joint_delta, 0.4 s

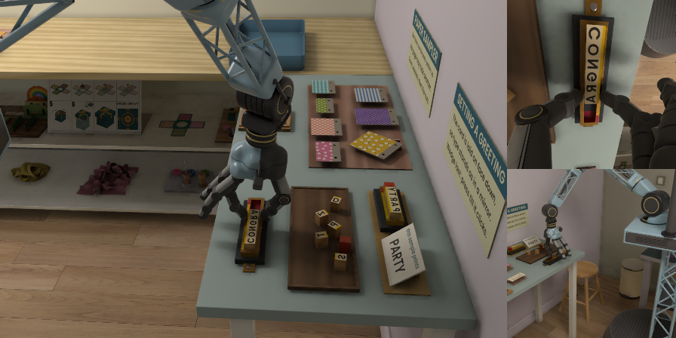R joints 13 55 38 108 -47 40 -116, 642 177 42, -10 2 -100, -98 19 10, 26, tips 0 -26 176, 30 105 171, 0 23 178, -30 111 168. Torso joints 574. Base. Camera 570 -680 731, 7 82 -56, 99 -10 -3

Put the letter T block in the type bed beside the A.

R503494505502505505497502t500499500i500518488m500501500r500510492 B500500500
